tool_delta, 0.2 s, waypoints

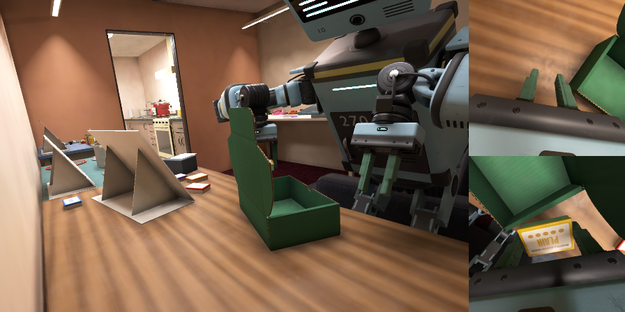R 58 206 803, 0 100 1, -100 0 3, 79. L 244 188 480, -39 87 -31, -62 1 79, 30. Base. Camera 321, -2 21 98, 99 11 0

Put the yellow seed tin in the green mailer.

R548486501500500483490 L500500500 B500500500
